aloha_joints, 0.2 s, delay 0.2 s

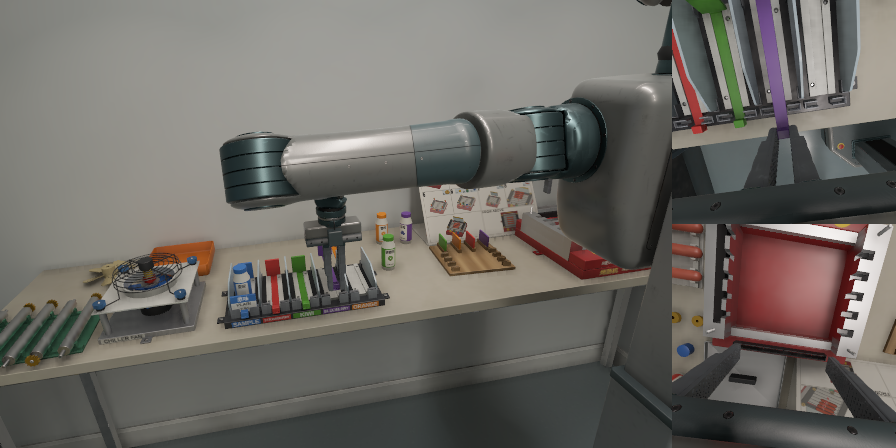R joints 96 49 -103 102 -88 81 -128, 603 -299 170, 0 0 -100, 0 100 0, 128. L joints 73 98 -94 128 -101 72 31, 330 529 92, 0 0 -100, -1 -100 0, 17. Torso joints 790. Base. Camera -519 654 601, 91 -14 -38, -18 -98 -6
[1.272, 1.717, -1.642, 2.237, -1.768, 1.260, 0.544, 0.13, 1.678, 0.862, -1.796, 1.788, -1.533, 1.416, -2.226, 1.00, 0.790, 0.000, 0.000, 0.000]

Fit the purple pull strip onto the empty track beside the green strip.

[1.235, 1.698, -1.691, 2.217, -1.822, 1.190, 0.560, 0.00, 1.678, 0.863, -1.797, 1.790, -1.534, 1.415, -2.225, 1.00, 0.790, 0.000, 0.000, 0.000]
